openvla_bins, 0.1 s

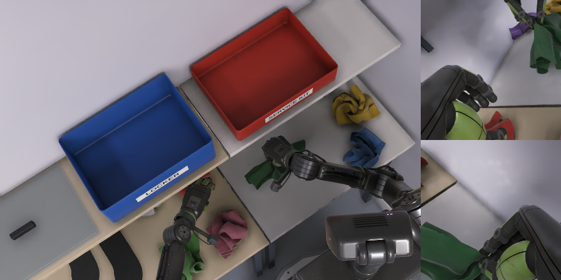R 194 56 1916, -2 23 97, -66 -73 16, 0, tips 16 34 123, 21 47 124, 4 44 124, -12 48 119, -28 87 110. L -6 177 1904, 24 -4 97, -29 95 11, 38, tips 15 -20 124, 20 -73 126, 4 -73 125, -12 -73 122, -27 -76 109. Base. Camera 1932, -10 -37 -92

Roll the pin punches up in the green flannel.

130 130 126 132 125 129 0 128 128 128 128 128 128 128 128 128 128 128 128 128 128 128 128 128 128 128 128 128 102 128 128 128 128 128 128 128 128 128 128 128 128 128 128 128 128 128 128
